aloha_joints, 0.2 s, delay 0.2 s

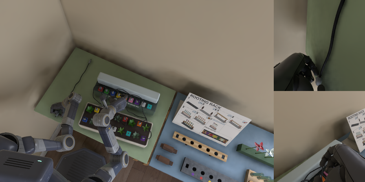R joints 9 39 -40 109 -11 -95 96, 570 -87 310, 56 43 -71, 61 -79 0, 13, tips 17 27 106, 17 67 108, 6 44 74, -10 40 66, -22 39 60. L joints -42 38 75 60 -84 -100 55, 349 282 2, -71 -3 -71, -4 -100 8, 12, tips 17 -28 107, 18 -66 107, 6 -43 74, -10 -40 66, -21 -39 60. Torso joints 627. Base. Camera 200 -272 1477, 36 7 -93, 40 -91 8
[-0.731, 0.665, 1.301, 1.050, -1.473, -1.747, 0.952, 0.12, 0.017, -0.028, 0.107, 0.018, -0.066, 0.107, 0.006, -0.043, 0.074, -0.010, -0.040, 0.066, -0.021, -0.039, 0.060, 0.165, 0.675, -0.691, 1.895, -0.187, -1.657, 1.676, 0.14, 0.017, 0.027, 0.106, 0.017, 0.067, 0.108, 0.006, 0.044, 0.074, -0.010, 0.040, 0.066, -0.022, 0.039, 0.060, 0.627, 0.000, 0.000, 0.000]

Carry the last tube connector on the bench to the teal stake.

[-0.729, 0.665, 1.303, 1.046, -1.468, -1.743, 0.951, 0.05, 0.017, -0.033, 0.107, 0.018, -0.061, 0.108, 0.006, -0.043, 0.074, -0.010, -0.041, 0.066, -0.021, -0.039, 0.060, 0.164, 0.678, -0.690, 1.893, -0.186, -1.657, 1.676, 0.13, 0.017, 0.028, 0.107, 0.017, 0.067, 0.108, 0.006, 0.044, 0.074, -0.010, 0.040, 0.066, -0.021, 0.039, 0.060, 0.626, 0.000, 0.000, 0.000]
